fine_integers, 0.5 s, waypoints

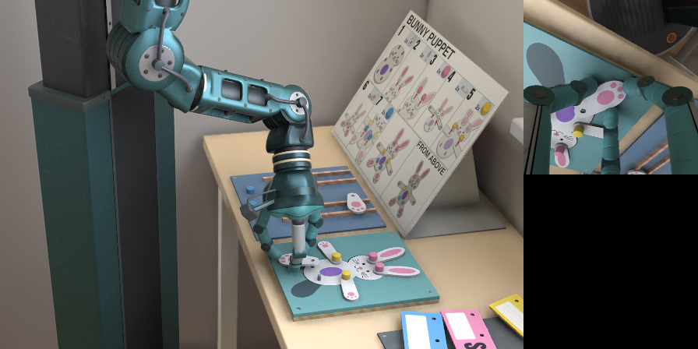R 196 61 25, 0 3 -100, -65 76 2, 33, tips 0 -26 152, 21 12 152, -21 12 153. Base. Camera 722 -1007 831, -42 77 -48, 87 49 3
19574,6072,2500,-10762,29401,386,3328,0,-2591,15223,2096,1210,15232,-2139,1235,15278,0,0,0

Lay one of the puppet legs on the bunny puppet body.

19471,6115,4055,-10909,29771,452,1660,0,-2302,15149,1807,1101,15054,-1847,982,15095,-10,-1,2
